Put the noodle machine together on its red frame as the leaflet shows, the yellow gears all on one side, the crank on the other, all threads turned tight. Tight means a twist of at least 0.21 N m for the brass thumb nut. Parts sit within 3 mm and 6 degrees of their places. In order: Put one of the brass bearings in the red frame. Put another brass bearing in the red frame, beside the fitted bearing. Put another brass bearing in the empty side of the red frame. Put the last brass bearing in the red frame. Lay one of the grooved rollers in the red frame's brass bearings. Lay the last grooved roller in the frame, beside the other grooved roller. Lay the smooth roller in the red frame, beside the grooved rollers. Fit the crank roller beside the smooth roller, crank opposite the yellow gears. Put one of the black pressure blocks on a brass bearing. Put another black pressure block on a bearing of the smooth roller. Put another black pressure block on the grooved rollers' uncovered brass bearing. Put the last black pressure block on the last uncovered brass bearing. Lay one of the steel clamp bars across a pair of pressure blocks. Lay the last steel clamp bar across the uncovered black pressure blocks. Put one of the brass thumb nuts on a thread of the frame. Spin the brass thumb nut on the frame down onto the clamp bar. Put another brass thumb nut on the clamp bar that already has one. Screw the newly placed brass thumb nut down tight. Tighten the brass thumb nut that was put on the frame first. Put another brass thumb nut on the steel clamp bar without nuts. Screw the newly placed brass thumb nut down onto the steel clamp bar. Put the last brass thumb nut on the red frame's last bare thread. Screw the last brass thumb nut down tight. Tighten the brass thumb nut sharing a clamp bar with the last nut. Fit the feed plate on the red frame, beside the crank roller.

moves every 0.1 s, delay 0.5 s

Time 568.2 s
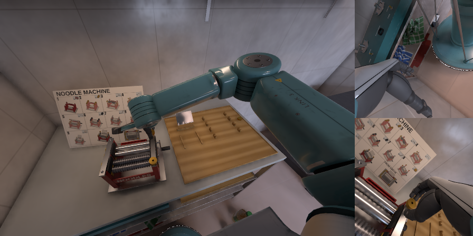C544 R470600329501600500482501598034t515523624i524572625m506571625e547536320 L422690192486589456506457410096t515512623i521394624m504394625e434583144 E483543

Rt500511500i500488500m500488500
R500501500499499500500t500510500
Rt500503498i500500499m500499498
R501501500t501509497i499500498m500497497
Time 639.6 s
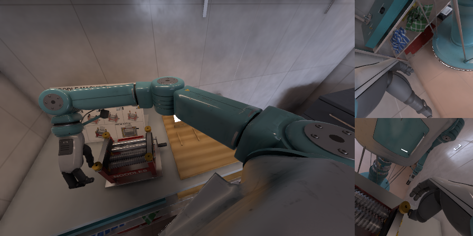C545 R429600286500600499512499401031t507527622i524573626m506573625e492552321 L443690164505589454542457420096t515512623i521394624m504394625e474582126 E459545

R488501488499489499500t513530500
R483501496499492499500t507535498
R482500505t502538497
R493500515t498535495
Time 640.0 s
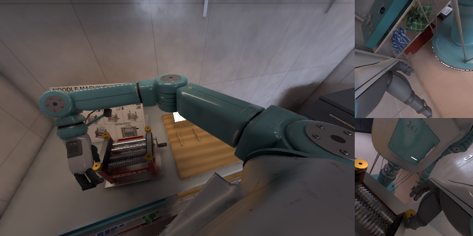C545 R436599284499600500530500405057t505502624i524573626m506573625e494551322 L443690163505589454542456421096t515512623i521394624m504394625e474582125 E459545

R505499520t495529494
R507499515t495522495
R504499505t494515496
Rt494509498
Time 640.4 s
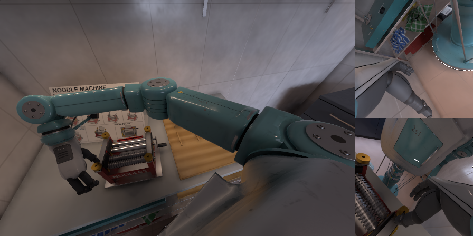C545 R431599283500600501544501410055t528504625i524573626m506573625e486550314 L443690163505589454542456421096t515512623i521394624m504394625e474582125 E459545

Rt494505498
Rt496500501i500497500m500497500
Rt497494502i500491500m500492500
Rt499493502i500487500m500488500
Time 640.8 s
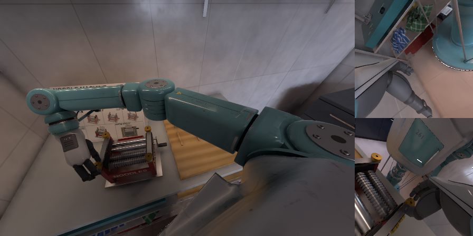C545 R431599290500600500545500411029t523530622i524573626m506573625e486550314 L443690164505589454542456421096t515512623i521394624m504394625e474582125 E459545

Ri500487500m500488500
Rt500502500i499500499m500500499
Rt500509498i499500498m500500498
Rt501514497i498497498m500497497
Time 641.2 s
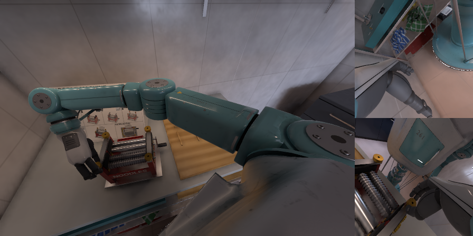C545 R431599291500600500545500411026t516532622i524573626m506573625e486550315 L443690164505589454542456421096t515512623i521394624m504394625e474582125 E459545

Rt501512497i499494498m499494497
R500500500500504500500t501511497i499492498m499492497
R500500500500521500500i499492498e517499518
R500500501500539501500
